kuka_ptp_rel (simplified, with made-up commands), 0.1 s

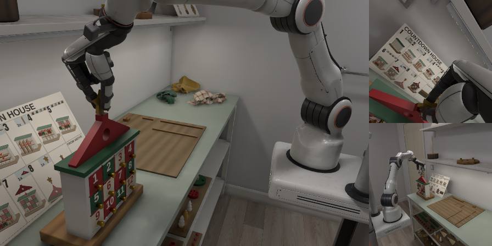R joints -46 32 60 -64 92 25, 618 403 1204, -5 -24 -97, 99 -11 -2, 0, tips 21 48 177, 24 73 178, 9 64 89, -14 61 79, -31 59 72. Torso joints 568. Base. Camera 232 948 1427, 27 -88 -38, -94 -32 7

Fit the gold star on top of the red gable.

SET_thumb({thumb_x -0.1, thumb_y -1.0, thumb_z 0.1})
SET_index({index_x -0.8, index_y 1.4, index_z 1.2})
